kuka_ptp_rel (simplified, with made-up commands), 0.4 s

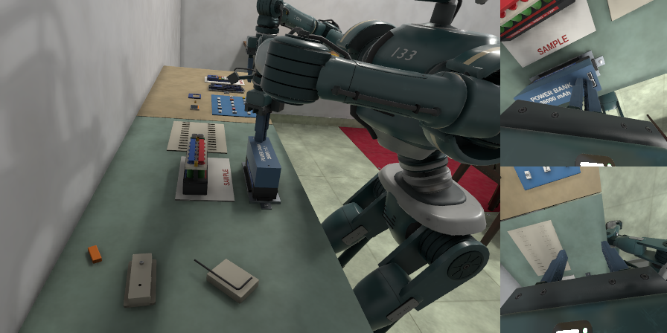R joints 72 92 -53 127 -78 105 -52, 300 -380 181, -1 0 -100, -100 1 1, 64. L joints 95 -3 -93 96 -85 86 -119, 333 -106 100, 0 0 -100, -60 -80 0, 5. Torso joints 324. Base. Camera 488 665 417, -16 -87 -46, -99 12 11

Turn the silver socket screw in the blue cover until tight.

L: PTP_REL {A1 -0.23, A2 0.07, A3 0.20, A4 0.03, A5 -0.13, A6 0.17, A7 -6.84}
L: GRIP(0.2)
